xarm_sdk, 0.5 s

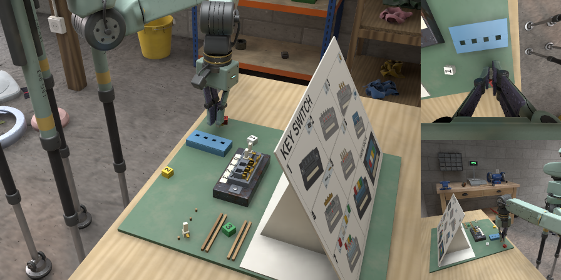R 580 -64 51, 0 -1 -100, -98 22 0, 5. Base. Camera 916 -904 642, -31 74 -59, 92 39 -1
arm.set_servo_cartesian([579.5, -64.4, 51.2, -180.0, -0.3, -102.7])
arm.set_gripper_position(34)
base.move(0.0, 0.0, 0.0)

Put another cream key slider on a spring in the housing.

arm.set_servo_cartesian([631.4, -134.7, 124.5, -179.8, -0.2, -97.4])
arm.set_gripper_position(0)
base.move(0.1, 0.0, 0.0)
